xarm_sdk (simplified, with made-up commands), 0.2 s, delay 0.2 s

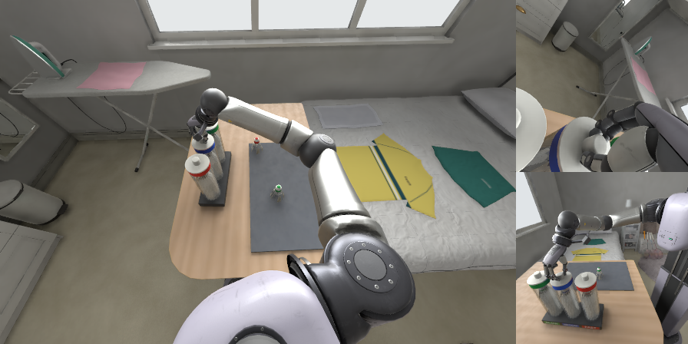R 589 10 279, 0 0 -100, 80 60 0, 16, tips 13 24 104, 21 52 105, 5 53 105, -8 37 47. Base. Head -21 57. Camera 115 -26 734, 50 -19 -84, -36 -93 0
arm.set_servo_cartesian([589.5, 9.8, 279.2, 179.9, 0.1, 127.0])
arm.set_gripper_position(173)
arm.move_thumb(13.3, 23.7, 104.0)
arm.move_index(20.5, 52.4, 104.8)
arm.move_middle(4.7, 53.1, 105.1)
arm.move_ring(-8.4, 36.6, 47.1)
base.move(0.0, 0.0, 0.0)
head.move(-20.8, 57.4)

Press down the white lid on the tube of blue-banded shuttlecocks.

arm.set_servo_cartesian([589.6, 9.5, 285.9, 180.1, 0.1, 127.0])
arm.set_gripper_position(241)
arm.move_thumb(13.1, 19.5, 104.3)
arm.move_index(20.4, 56.3, 105.0)
arm.move_middle(4.7, 57.0, 105.2)
arm.move_ring(-8.4, 36.7, 47.1)
